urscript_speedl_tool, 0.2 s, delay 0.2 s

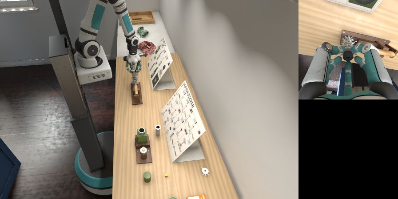R -130 899 1338, -1 100 0, -58 0 -81, 38, tips 0 -28 146, 25 -9 146, 16 21 146, -16 22 147, -26 -8 146. Base. Camera 1059, -1 67 74, 100 2 0

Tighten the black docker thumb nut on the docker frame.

speedl(in_tool([0.000, 0.001, 0.002, 0.00, 0.02, -1.61]), a=5)
rq_move(187)
set_thumb([0.000, 0.000, 0.000])
set_index([0.000, 0.000, 0.000])
set_middle([0.000, 0.000, 0.000])
set_ring([0.000, 0.000, 0.000])
set_little([0.000, 0.000, 0.000])
set_base([0.000, 0.000, 0.00])
